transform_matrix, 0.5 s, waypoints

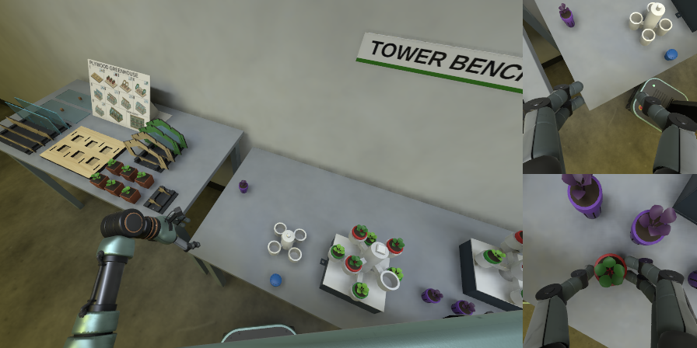R 119 -654 748, 34 2 -94, 6 -100 0, 41, tips 0 -30 146, 12 29 147, -12 28 147. L 451 199 928, 25 -43 -87, -87 -50 0, 76, tips 0 47 145, 12 -45 147, -12 -46 147. Base. Head -5 52. Camera 126 -8 1634, 61 -5 -79, -9 -100 0
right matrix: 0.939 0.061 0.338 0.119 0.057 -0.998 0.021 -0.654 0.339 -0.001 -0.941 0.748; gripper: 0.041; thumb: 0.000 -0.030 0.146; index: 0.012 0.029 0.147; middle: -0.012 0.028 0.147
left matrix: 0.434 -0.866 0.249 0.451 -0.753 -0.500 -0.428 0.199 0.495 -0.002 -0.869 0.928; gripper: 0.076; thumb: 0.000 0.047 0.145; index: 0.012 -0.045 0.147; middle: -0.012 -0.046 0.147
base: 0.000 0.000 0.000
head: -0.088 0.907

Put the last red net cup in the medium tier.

right matrix: 0.930 0.108 0.352 0.121 0.102 -0.994 0.038 -0.653 0.354 0.001 -0.935 0.763; gripper: 0.024; thumb: 0.000 -0.020 0.143; index: 0.012 0.020 0.145; middle: -0.012 0.021 0.145
left matrix: 0.434 -0.866 0.249 0.451 -0.752 -0.500 -0.429 0.199 0.496 -0.001 -0.868 0.928; index: 0.012 -0.046 0.147; middle: -0.012 -0.045 0.146
